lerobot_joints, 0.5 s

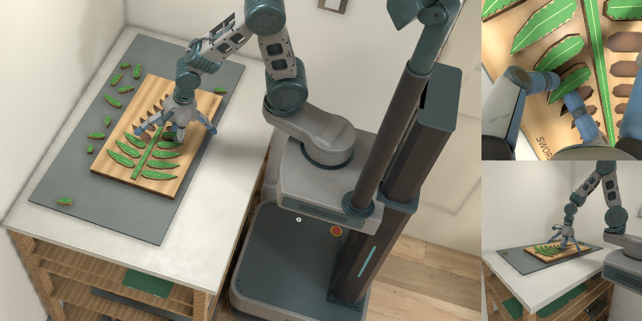R joints 17 -36 11 137 0 24 82, 505 52 53, 13 4 -99, 46 -89 2, 14, tips 0 -16 158, 114 0 146, 0 17 158, -115 0 146. Torso joints 595. Base. Camera 91 1109 1491, 11 -58 -81, -95 -29 8
{"j1.pos": 16.5, "j2.pos": -35.8, "j3.pos": 11.2, "j4.pos": 137.1, "j5.pos": 0.1, "j6.pos": 23.9, "j7.pos": 81.9, "grip.pos": 9, "thumb_x.pos": 0.0, "thumb_y.pos": -16.3, "thumb_z.pos": 157.7, "index_x.pos": 114.3, "index_y.pos": 0.0, "index_z.pos": 145.9, "middle_x.pos": 0.0, "middle_y.pos": 16.7, "middle_z.pos": 158.4, "ring_x.pos": -114.6, "ring_y.pos": 0.0, "ring_z.pos": 145.8, "t1.pos": 594.7, "forward.pos": 0.0, "left.pos": 0.0, "turn_left.pos": 0.0}

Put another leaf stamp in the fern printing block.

{"j1.pos": 16.5, "j2.pos": -35.8, "j3.pos": 11.6, "j4.pos": 137.0, "j5.pos": 0.2, "j6.pos": 23.6, "j7.pos": 81.9, "grip.pos": 16, "thumb_x.pos": 0.0, "thumb_y.pos": -21.6, "thumb_z.pos": 157.6, "index_x.pos": 114.2, "index_y.pos": 0.0, "index_z.pos": 145.9, "middle_x.pos": 0.0, "middle_y.pos": 21.9, "middle_z.pos": 158.3, "ring_x.pos": -115.1, "ring_y.pos": 0.0, "ring_z.pos": 145.5, "t1.pos": 594.5, "forward.pos": 0.0, "left.pos": 0.0, "turn_left.pos": 0.0}
